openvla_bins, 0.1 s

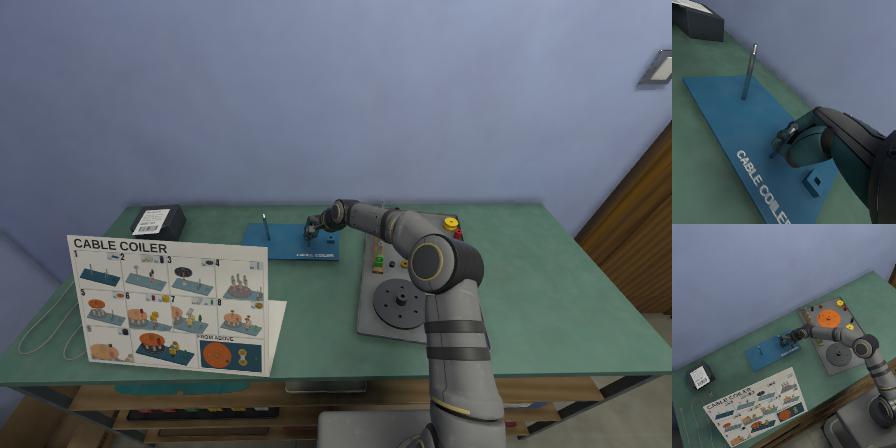R -82 48 863, -31 77 55, -37 -64 67, 0, tips 16 43 100, 20 49 107, 2 54 109. Base. Camera 674, 0 -74 -68

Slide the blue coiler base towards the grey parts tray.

133 132 124 128 128 128 0 128 128 128 128 128 128 128 128 128 128 128 128
